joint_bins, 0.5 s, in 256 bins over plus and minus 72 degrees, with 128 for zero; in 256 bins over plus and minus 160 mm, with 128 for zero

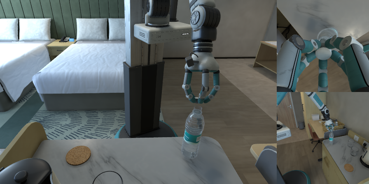R joints 15 34 104 -13 21 -156, 673 -177 1060, 31 -17 -94, -83 44 -35, 25, tips 0 -20 146, 19 -7 147, 12 17 146, -12 17 146, -19 -6 146. Torso joints 839. Camera 1043 -572 1362, -79 37 -48, 42 91 0

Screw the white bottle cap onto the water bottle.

128 131 127 127 126 129 16 128 128 128 128 128 128 128 128 128 128 128 128 128 128 128 128
